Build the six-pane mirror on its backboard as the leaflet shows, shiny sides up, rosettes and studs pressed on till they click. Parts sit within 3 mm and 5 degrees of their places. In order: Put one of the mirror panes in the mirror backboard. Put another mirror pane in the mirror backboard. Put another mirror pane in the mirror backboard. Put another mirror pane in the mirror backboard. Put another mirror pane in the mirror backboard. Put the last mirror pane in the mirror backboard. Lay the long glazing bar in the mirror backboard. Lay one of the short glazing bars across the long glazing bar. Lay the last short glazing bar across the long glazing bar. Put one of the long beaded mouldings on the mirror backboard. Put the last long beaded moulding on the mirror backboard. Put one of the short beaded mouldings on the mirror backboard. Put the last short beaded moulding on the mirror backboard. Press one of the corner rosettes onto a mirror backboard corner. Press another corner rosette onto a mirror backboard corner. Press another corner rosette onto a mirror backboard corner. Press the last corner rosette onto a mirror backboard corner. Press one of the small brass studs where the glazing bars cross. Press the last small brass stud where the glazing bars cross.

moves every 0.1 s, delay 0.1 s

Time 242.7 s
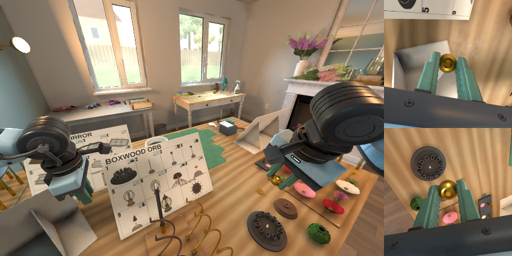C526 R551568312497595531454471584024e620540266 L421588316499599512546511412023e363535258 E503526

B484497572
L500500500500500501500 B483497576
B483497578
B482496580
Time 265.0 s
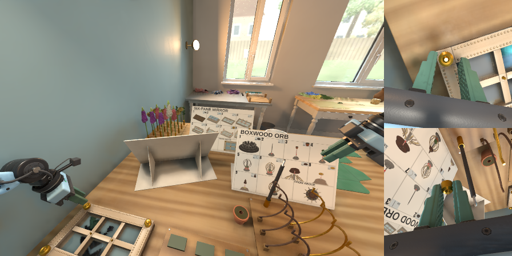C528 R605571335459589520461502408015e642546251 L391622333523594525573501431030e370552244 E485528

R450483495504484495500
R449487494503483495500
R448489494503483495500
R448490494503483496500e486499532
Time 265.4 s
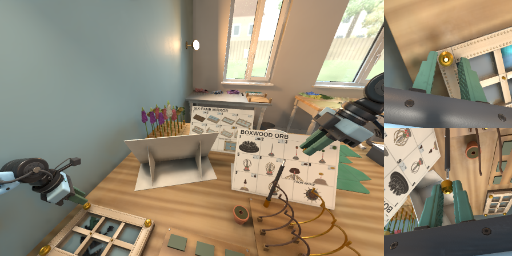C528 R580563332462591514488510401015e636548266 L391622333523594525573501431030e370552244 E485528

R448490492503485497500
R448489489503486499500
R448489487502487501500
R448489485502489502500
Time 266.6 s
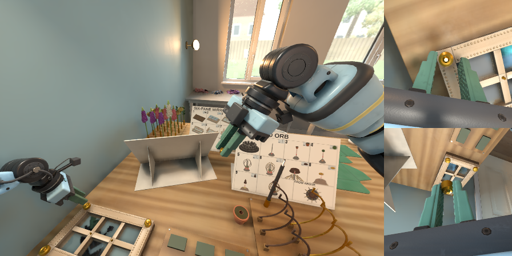C528 R512552317456590500531515406015e604543301 L391621333523594525572501431030e370552244 E485528

R447505499496495496500
R447505500495494496500
R447506500495494496500
R448506500495495496500e445491507
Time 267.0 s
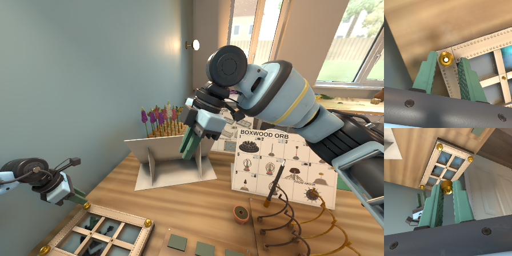C528 R486555316463592488541504409015e574540312 L391622333523594525573501431030e370552244 E485528

R448506500495495496500
R448508499495495496500
R449515499496495497500
R451520498497496498500
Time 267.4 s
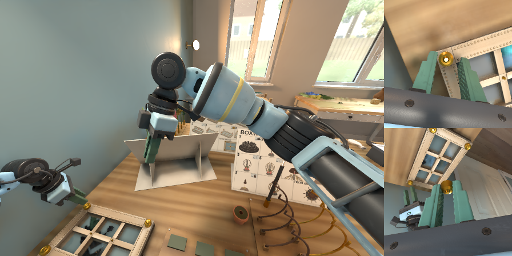C528 R466558316470593479547495412015e554538312 L391622333523594525573501431030e370552245 E485528

R456529496497497499500
R462536495498497500500
R469543494499498501500
R475546493500499502500e486522496
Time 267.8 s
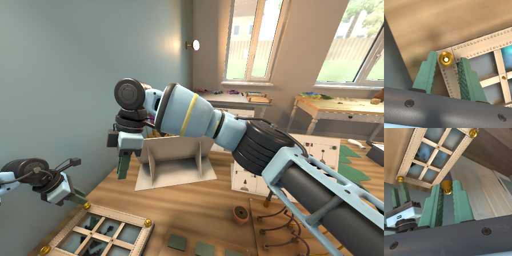C528 R447572314473592473552491415015e534543309 L391622333523594525573501431030e370552245 E485528

R481549492501500503500e494526498
R485551492502501504500e499527500
R486552491502501504500
R487551491502500503500
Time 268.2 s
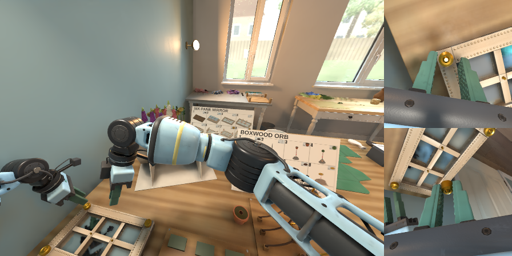C528 R438594310469592475552494415015e530554307 L391622333523594525572501431030e370552244 E485528

R487551491502500503500
R487550491502501503500
R489545493501501503500
R492537495
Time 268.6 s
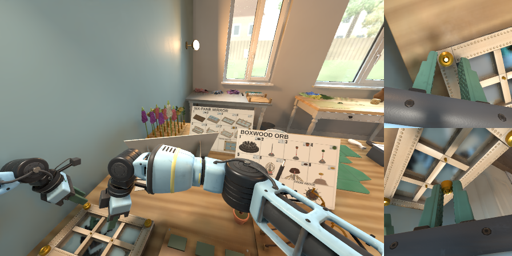C528 R433617306465591478552499415015e528567305 L391622333523594525573501431030e370552244 E485528

R496529497501500501500e498513495
R499522499e500508497
R501512501
R500504500
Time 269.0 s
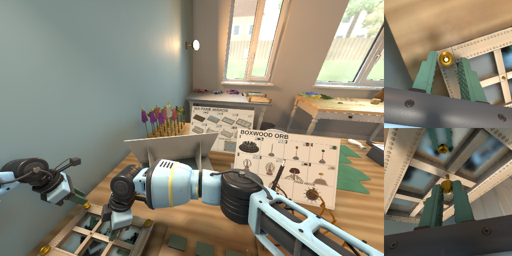C528 R431629306464591478552500414015e526574302 L391622333523594525573501431030e370552244 E485528

R500500500
hold
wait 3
R495502497
R491504494
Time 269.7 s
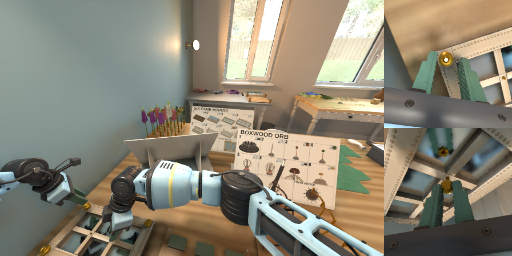C528 R431629305464591479552500414015e526574302 L391622333523594525573501431030e370552244 E485528

R493505495
R497506499
R500506500
R500506500
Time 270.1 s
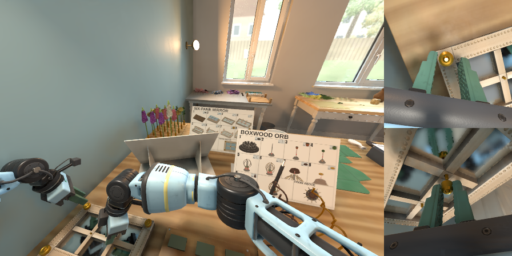C528 R429631304464591479552500414015e524575300 L391622333523594525572501431030e370552245 E485528

R500506500
R500506500
hold
hold
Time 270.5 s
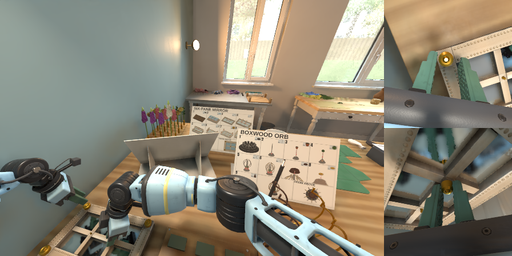C528 R429634304464591478552500415015e523577300 L391622333523594525572501431030e370552245 E485528

hold
R500505500
R500509500
hold
R500509501
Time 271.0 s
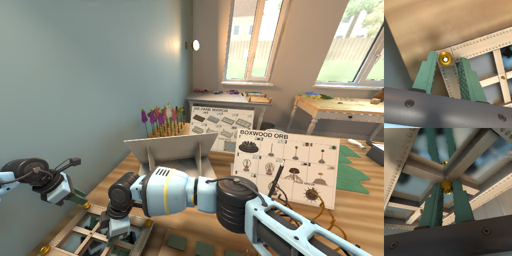C528 R428634304464591478552500415015e523577300 L391622333523594525573501431030e370552245 E485528

R500509501
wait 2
R500504501
R500499500
R500498500
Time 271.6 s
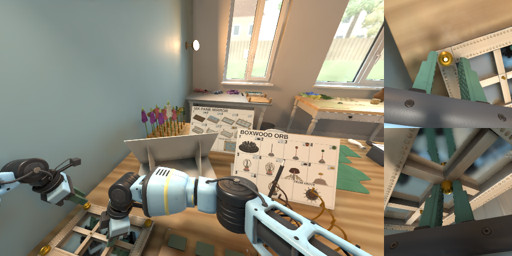C528 R429634304464591478552500415015e524577300 L391622333523594525573501431030e370552245 E485528

hold
hold
hold
hold
R500499500499500500510
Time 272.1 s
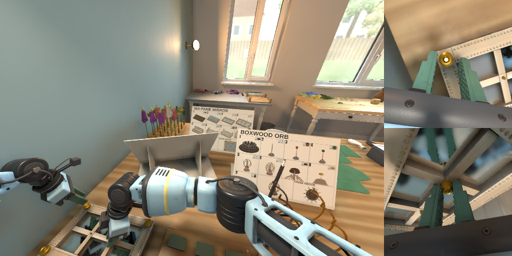C528 R429634304464591479552500414015e524577300 L391622333523594525572501431030e370552244 E485528

R500498500500500500509
R501490500500500500500
R501481500
R501474501e502484507
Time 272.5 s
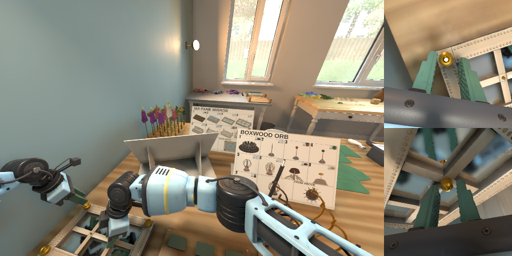C528 R429632304464591478552500414024e524576300 L391622333523594525573501431030e370552244 E485528

R500470500
R500463500
R501455500
R501452501
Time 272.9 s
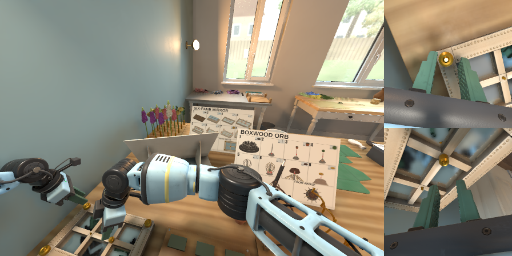C528 R429615304464591478552500414024e525566304 L391622333523594525572501431030e370552244 E485528

R500451500e499472504
R500454499
R500457499
R500468500
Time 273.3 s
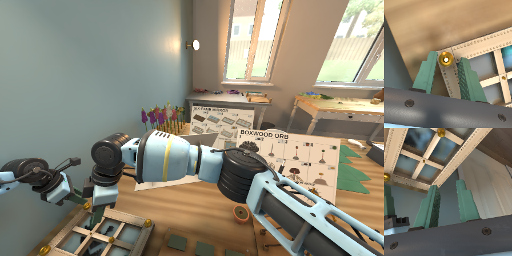C528 R429597304464591478552500414024e525557305 L391622333523594525573501431030e370552244 E485528

R500478501
R500490500
R500497500
hold
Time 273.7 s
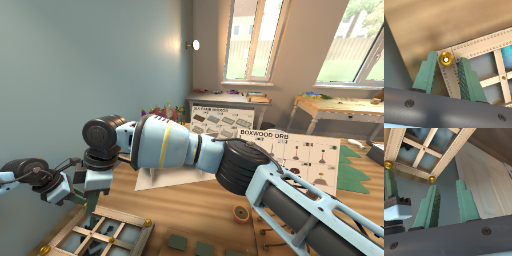C528 R429586304464591478552500414024e524552305 L391622333523594525573501431030e370552244 E485528

hold
hold
B497497498
B492492495
B486487492
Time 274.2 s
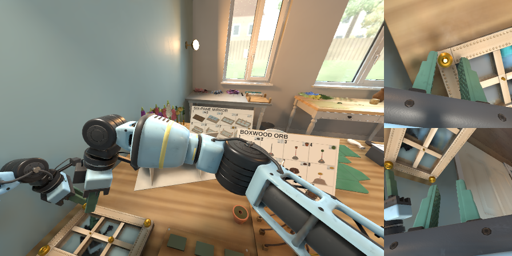C528 R429586304464591478552500414024e524552305 L391622333523594525572500431030e370552244 E485528

B480482489
B475477486
B471474483
B467471481
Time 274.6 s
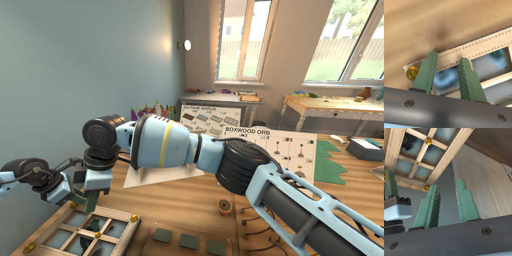C528 R429586304464591478552500414024e521552306 L391622333523594525572500431030e368552245 E485528

B465468479
B463466479
B462466478
B461466478
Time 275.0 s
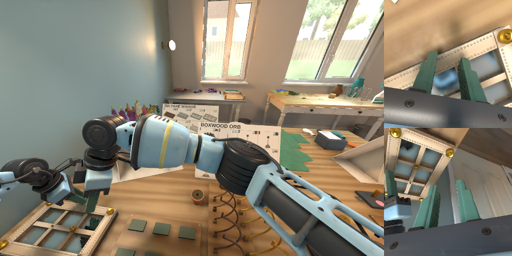C528 R429586304464591478552500414024e520552306 L391622333523594525572501431030e367552245 E485528

B462466478
B464467479
B467470481
B470473483
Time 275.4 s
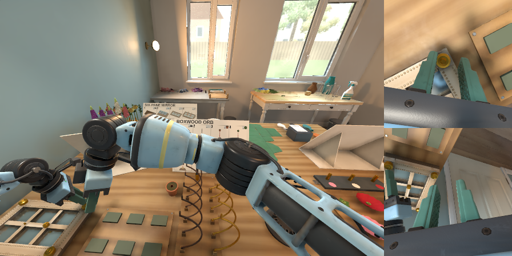C528 R429586304464590478552500414024e523552305 L391621333523594525573501431030e370552244 E485528

B474477485
B479481488
B485486491
B490491494
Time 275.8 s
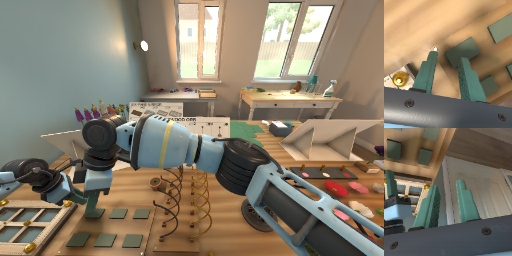C528 R429586304464590478552500414024e523552305 L390621333523594525573501431030e370552245 E485528

hold
hold
hold
hold
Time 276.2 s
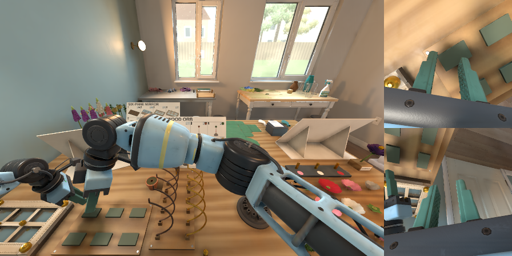C528 R429586304464591478552500414024e524552305 L391622333523594525573501431030e370552244 E485528

hold
hold
hold
hold
E506500
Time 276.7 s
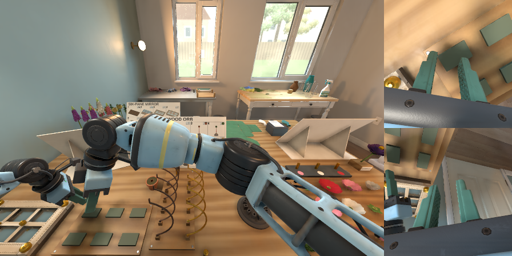C528 R429586304464591478552500414024e524552305 L391622333523594525573501431030e370552244 E485528

E528500
E557500
E579500
E581500
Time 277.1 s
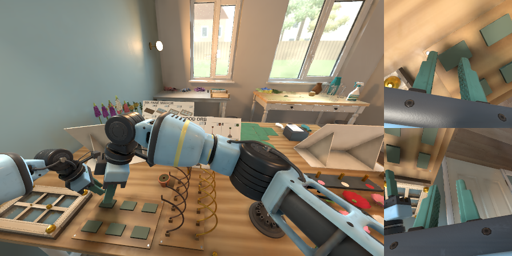C528 R445586315460591485534500406024e538552298 L413622351527594520558501418030e376552268 E496528

E560500
hold
hold
hold
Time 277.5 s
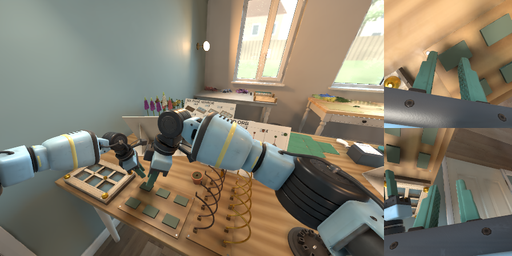C528 R464586324458591494515500401024e552552288 L440622365531594514540501409030e387552292 E507528

hold
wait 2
R512496503502500498500 L505500493502504501500
R525491506505501496500 L511500485504509502500
R536486508507502495500 L516500478506513503500
